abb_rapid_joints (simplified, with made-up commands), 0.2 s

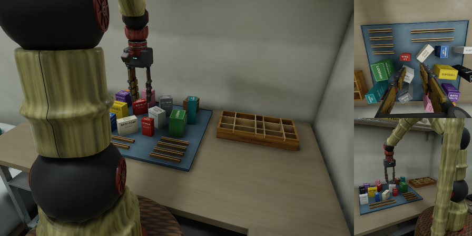R joints -4 8 28 91 -1 53 18, 584 41 159, 0 -1 -100, 22 98 -1, 42. Torso joints 143. Base. Camera -209 -159 515, 87 7 -49, 9 -100 1
MoveAbsJ [-4.5,7.8,27.8,91.1,-0.8,53.1,17.5], v10, fine, tool0;
g_MoveTo 42.0;
Set_torso [142.9];
Set_base [0.0,0.0,0.0];

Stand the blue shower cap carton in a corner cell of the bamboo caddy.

MoveAbsJ [-11.4,8.2,28.0,90.9,-0.1,52.8,24.3], v400, fine, tool0;
Set_base [0.1,0.0,0.0];
